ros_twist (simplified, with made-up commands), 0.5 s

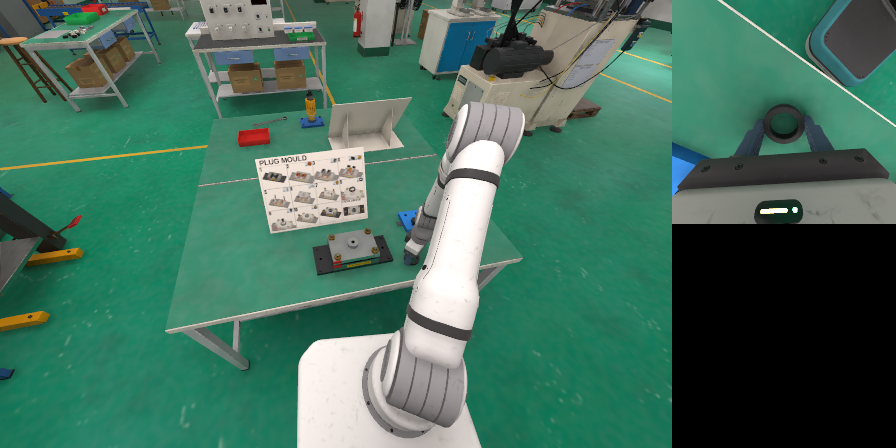R 477 -186 815, 0 0 -100, -70 72 0, 56. Base. Camera 1 144 1601, 64 -5 -76, -8 -100 0

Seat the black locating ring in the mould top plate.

twist: {linear: {x: 0.003, y: 0.021, z: 0.102}, angular: {x: 0.00, y: 0.00, z: 0.00}}
gripper: {position: 0.046}
cmd_vel: {linear: {x: 0.000, y: 0.000}, angular: {z: 0.000}}
